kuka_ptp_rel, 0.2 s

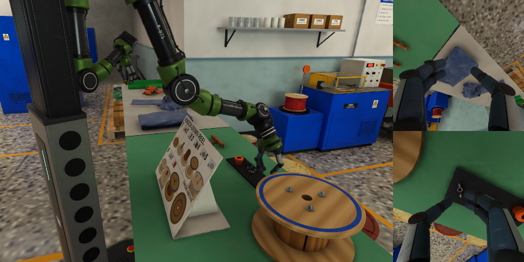R joints 19 14 61 -41 -61 -101, 515 -439 882, 0 -1 -100, -14 99 -1, 22, tips 0 -20 145, 12 19 147, -12 19 147. L joints 22 -12 135 -43 -97 -111, 365 422 1156, 21 15 -97, -20 97 11, 46, tips 0 32 146, 12 -31 146, -12 -31 146. Torso joints 843. Base. Camera -299 -888 1385, 63 69 -36, 74 -67 1

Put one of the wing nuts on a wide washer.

R: PTP_REL {A1 0.03, A2 0.54, A3 -1.93, A4 -0.55, A5 1.06, A6 1.06}
R: GRIP(22.1)
L: GRIP(45.8)
